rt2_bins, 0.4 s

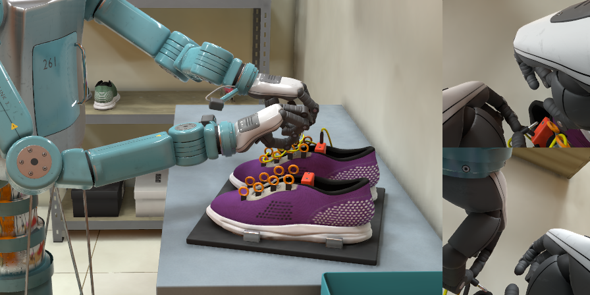R 666 -49 152, 75 52 -41, 59 -24 77, 8, tips 17 31 106, 18 63 108, 7 44 74. L 657 10 147, 47 20 -86, -88 6 -47, 0, tips 18 -37 106, 20 -53 109, 7 -45 63. Base. Camera 839 -1374 555, -23 92 -31, 97 25 1

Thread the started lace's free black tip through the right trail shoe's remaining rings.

0 128 132 111 128 127 128 235 128 128 128 128 128 128 128 128 128 129 129 117 131 124 128 255 129 129 128 128 128 128 128 128 128 128 128 128
